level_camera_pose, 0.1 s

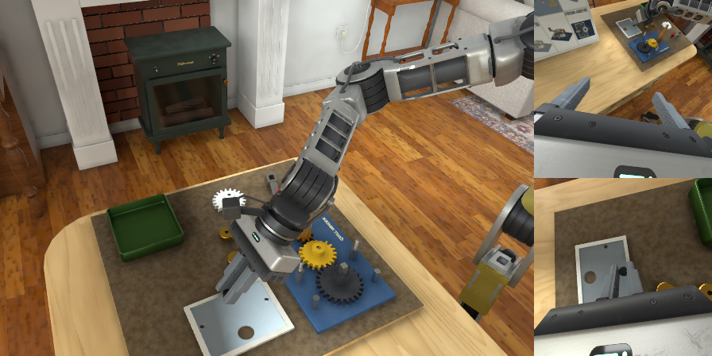R -35 566 402, -53 80 -30, -50 -1 87, 15. L 455 345 250, -73 67 16, 25 4 97, 110. Base. Camera 601, 3 64 77, 100 -4 0
R491641350447580470450499587015 L614586312427567516525504597110 B500500500

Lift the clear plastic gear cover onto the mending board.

R491641350447580470450499587029
